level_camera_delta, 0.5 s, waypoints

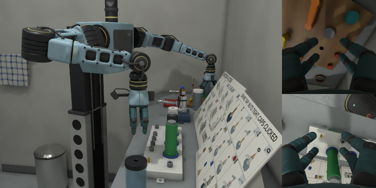R -9 313 791, 0 100 0, -11 0 99, 46, tips 19 -31 131, 19 31 131, -19 31 131, -19 -31 131. L 448 385 1573, 0 100 0, 99 0 12, 40, tips 19 28 131, 19 -28 131, -19 -28 131, -19 28 131. Base. Camera 464, 0 24 97, 100 0 0

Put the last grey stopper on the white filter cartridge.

R500500500500500500501t500500500i500500500m500501500r500500500 L500548499500499500501t500500500i500499500m500500500r500500500 B500500500
